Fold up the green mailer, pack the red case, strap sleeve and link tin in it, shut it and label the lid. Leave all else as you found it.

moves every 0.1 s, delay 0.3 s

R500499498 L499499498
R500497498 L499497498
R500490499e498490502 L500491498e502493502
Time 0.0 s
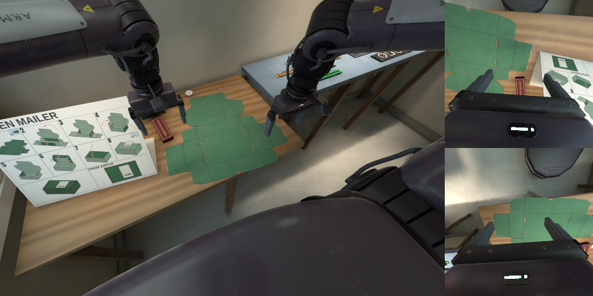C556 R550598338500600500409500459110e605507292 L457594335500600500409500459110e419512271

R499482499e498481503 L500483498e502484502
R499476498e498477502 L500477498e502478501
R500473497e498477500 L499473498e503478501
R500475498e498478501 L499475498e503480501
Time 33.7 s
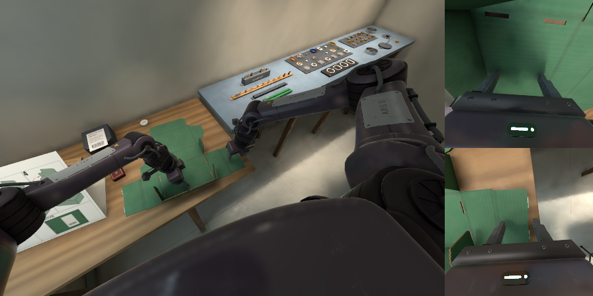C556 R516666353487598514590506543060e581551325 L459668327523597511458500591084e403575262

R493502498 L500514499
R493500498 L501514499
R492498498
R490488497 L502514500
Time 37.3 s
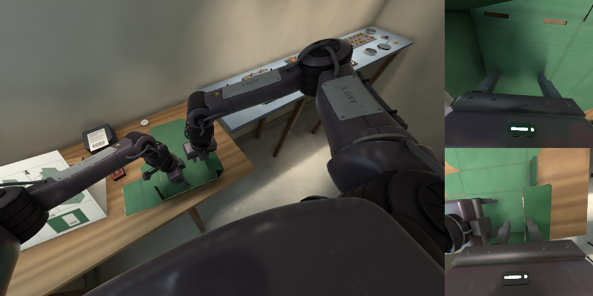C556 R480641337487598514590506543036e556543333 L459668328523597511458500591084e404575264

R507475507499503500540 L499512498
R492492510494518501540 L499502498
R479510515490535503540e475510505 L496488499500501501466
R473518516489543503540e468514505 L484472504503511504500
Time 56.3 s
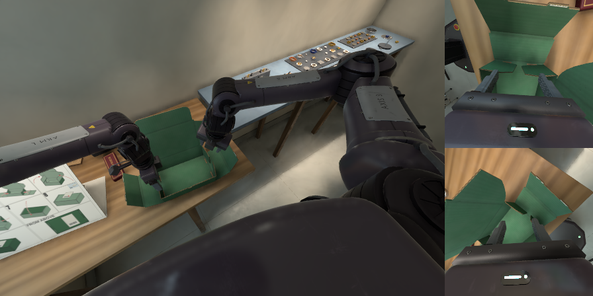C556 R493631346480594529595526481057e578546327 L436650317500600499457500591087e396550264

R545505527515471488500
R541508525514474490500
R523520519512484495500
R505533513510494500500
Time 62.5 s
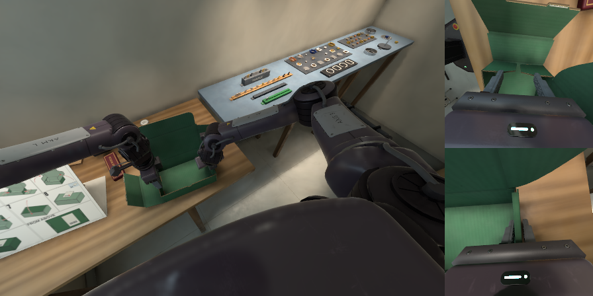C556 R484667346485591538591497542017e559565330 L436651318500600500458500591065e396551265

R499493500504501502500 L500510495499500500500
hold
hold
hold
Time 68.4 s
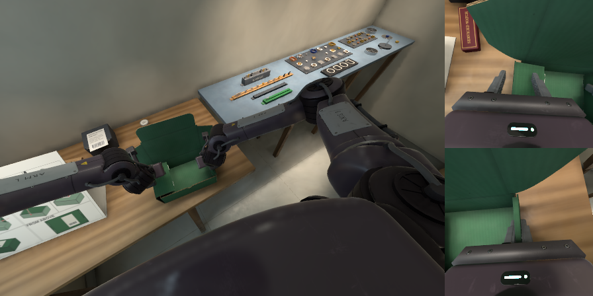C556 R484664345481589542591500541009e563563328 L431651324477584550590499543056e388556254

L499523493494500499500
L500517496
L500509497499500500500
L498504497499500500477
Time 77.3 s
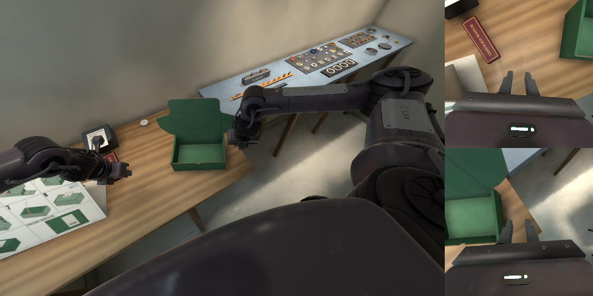C556 R519640352498594534600500504026e590552320 L409640318499594535600500504026e377543234

B504507484
B509514468
R499500500 B514520453
L498501500 B517525442
B519528435
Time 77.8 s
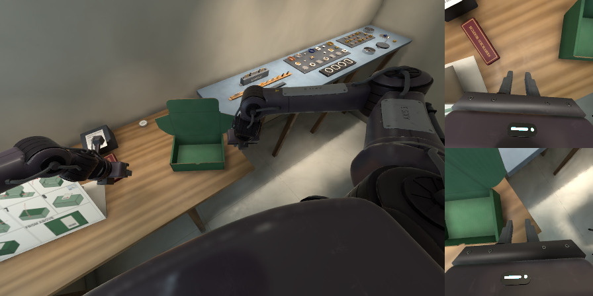C556 R519640352498594534600500504026e590552319 L409640318499594535600500504026e376543237

B520529433
B519528435
B516525442
B513520454
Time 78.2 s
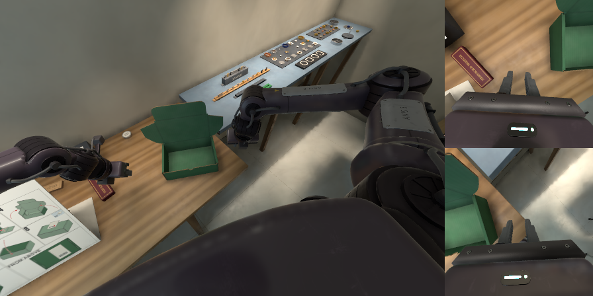C556 R519640352499594534600500504026e591552318 L409641318499594535600500504026e376543238

B509513468
B505506484
hold
hold
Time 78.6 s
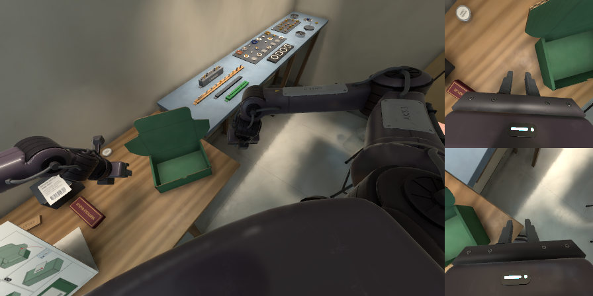C556 R519640352499594534600500504026e591552319 L410640317499594535600499504026e378543235

hold
hold
hold
hold
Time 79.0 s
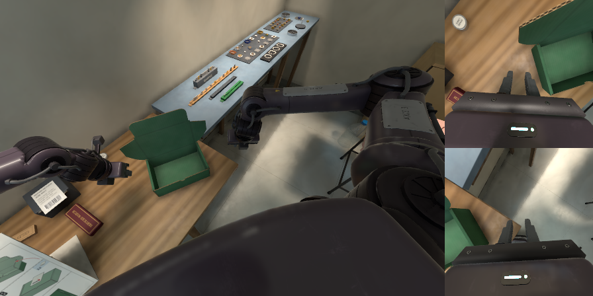C556 R519640352498594534600500504026e590552320 L409640317499594535600500504026e377543234

hold
hold
L484504485494489499540
L467509472487478498540
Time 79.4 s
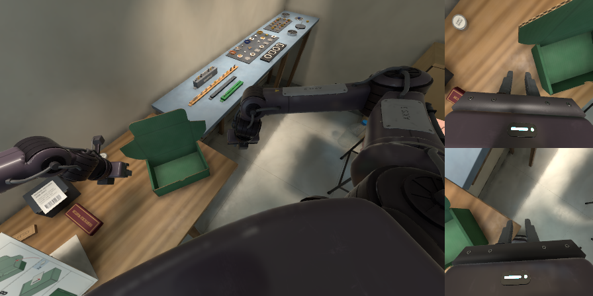C556 R519640352498594534600500504026e590552320 L409640318499594535600500504026e377543234

L461510467485474497540
L461510466486473496540
L463510466486473494540
L464509467486474492538
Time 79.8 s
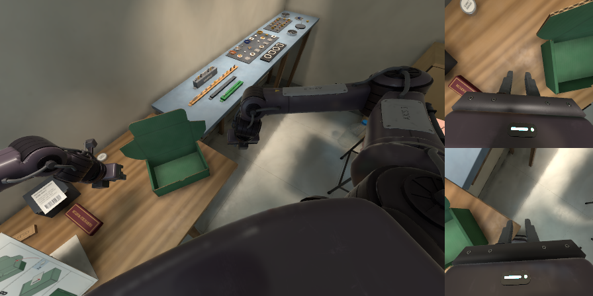C556 R519640352498594534600500504026e590552320 L400643310495597522597499525026e377543232

L465507468487474491500e500502498
L466504468488474490500
L466502469490474489500
L469502471492476490500
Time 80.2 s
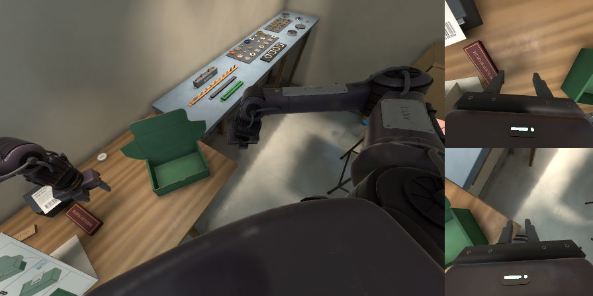C556 R519640352498594534600500504026e590552320 L384647296501600500579499562076e376545229

L481506482495485494500
L494509494498495498500
L501506499
hold
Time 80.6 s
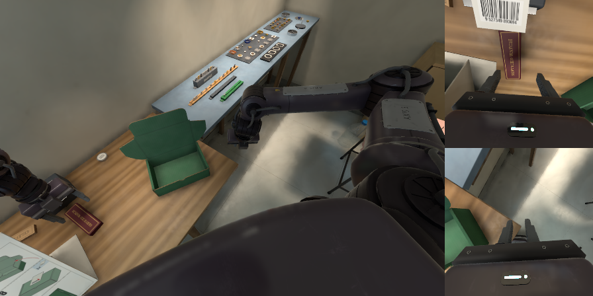C556 R519640352498594534600500504026e591552320 L370649283518598490551499586078e376547227

hold
hold
L500500499500500500500
hold
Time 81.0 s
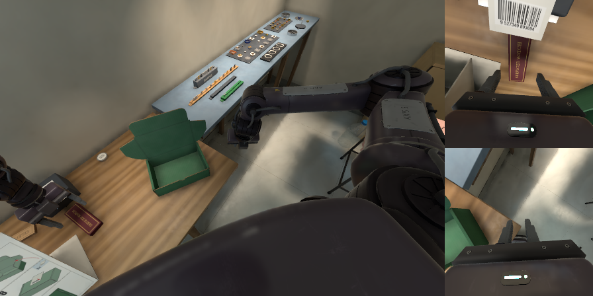C556 R519640352498594534600500504026e590552320 L370651283520597489550500587078e376548227

L501508499500500500495
L499523497500499500500
L499532496
L499530498
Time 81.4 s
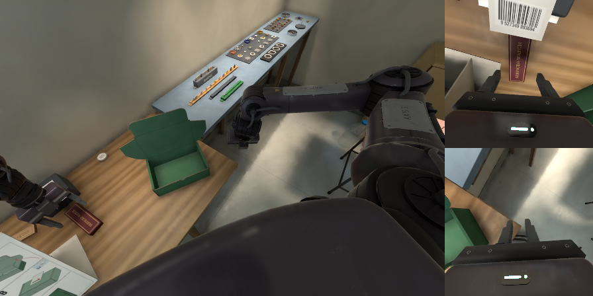C556 R519640352498594534600500504026e591552320 L369652283520597489550500587078e376549228

L500522499
L501514499500500501495
L501506499
L501501499
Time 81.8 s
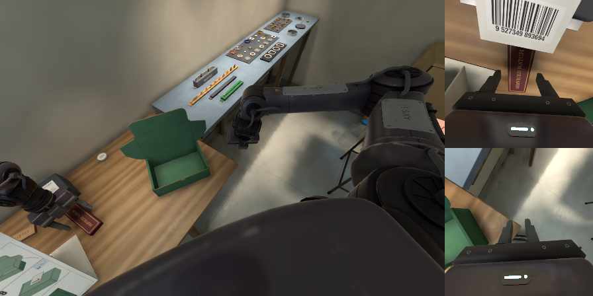C556 R519640352498594534600500504026e591552320 L369664282520597489549500587073e378555232

hold
L501499499501500500495
hold
L501499499500500500495
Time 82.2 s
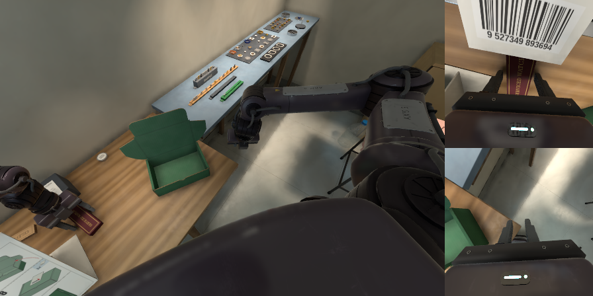C556 R519640352498594534600500504026e590552320 L369667282519597489549500587068e378556233

hold
L501499499500500500495
hold
L501499499500500500495
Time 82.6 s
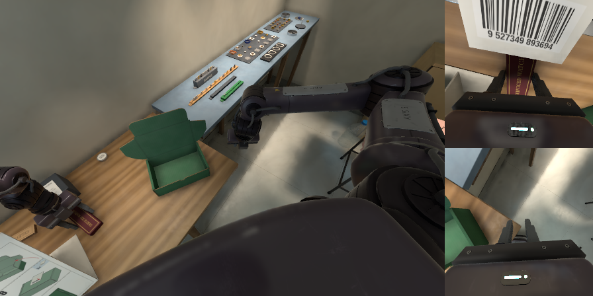C556 R519640352498594534600500504026e591552320 L369667282519598489549500587058e378556232

hold
hold
hold
L501499499500500500495
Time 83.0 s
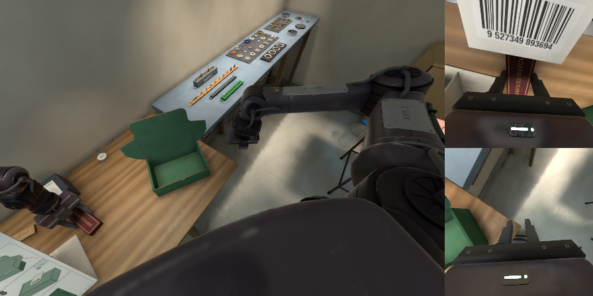C556 R519640352498594534600500504026e591552320 L369667282519597489549500587051e378556232

hold
L502499499
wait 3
L501492499
L502483500
L510470503500499500500
L522462506500497500500e497481492
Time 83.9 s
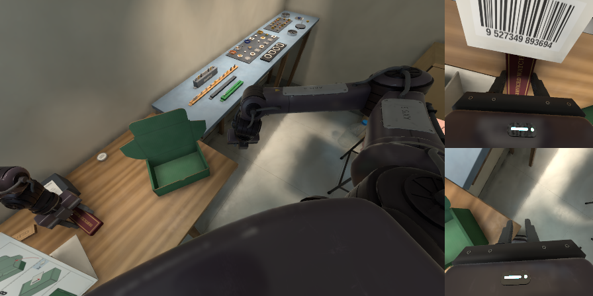C556 R519640352498594534600500504026e591552320 L369667282519597489549500587051e377555232

L535466510500495500500
L546476513500494499500
L550483516500493499500
L550484519500492500500
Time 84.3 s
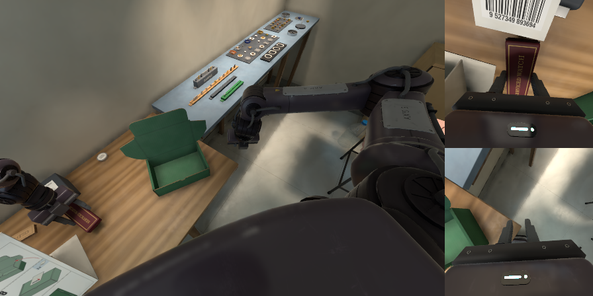C556 R519640352499594534600500504026e591552320 L376654284519598490546500589051e376549227

L550486519500492500500
L549487520500491499500
L549488522500491499500e508501526
L549490524500490500500e511500529
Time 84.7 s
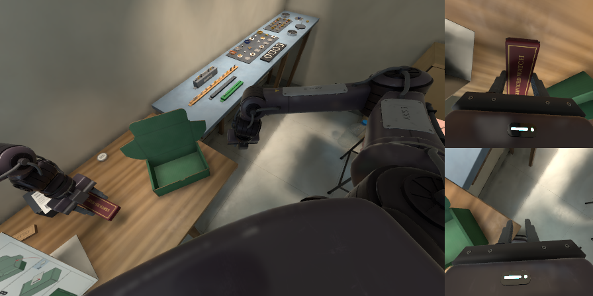C556 R519640352498594534600500504026e590552320 L397647292521598492536500593051e376549230

L548491526500489500500e513502531
L547492528500487499500e515506530
L545493529500485499500e518507532
L544493531500482500500e521506533
